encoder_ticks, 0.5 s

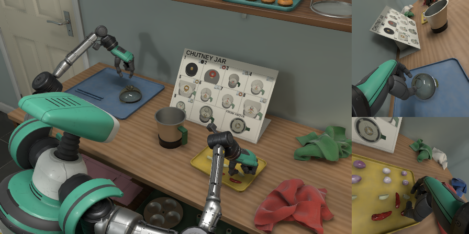R joints 116 68 -68 105 64 -89 53, 636 -335 23, 1 0 -100, 94 -35 1, 12, tips 17 27 106, 17 66 107, 6 43 74, -10 40 66, -21 39 59. L joints 139 59 -81 64 115 -94 -40, 629 368 131, -2 0 -100, -59 80 1, 16, tips 15 -25 124, 15 -68 125, 6 -44 74, -10 -40 66, -21 -39 60. Torso joints 36. Base. Camera -91 -828 878, 53 62 -58, 76 -65 0
3366,2818,1273,3246,2777,1037,2655,12,17,27,106,17,66,107,6,43,74,-10,40,66,-21,39,59,3632,2719,1125,2774,3354,977,1595,16,15,-25,124,15,-68,125,6,-44,74,-10,-40,66,-21,-39,60,36,0,0,2048

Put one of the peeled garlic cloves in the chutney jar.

3366,2823,1227,3248,2765,1080,2673,13,17,27,106,17,65,107,6,43,74,-10,40,66,-21,39,59,3634,2718,1125,2772,3354,975,1595,16,15,-25,124,15,-68,125,6,-44,74,-10,-40,66,-21,-39,60,35,0,0,2048
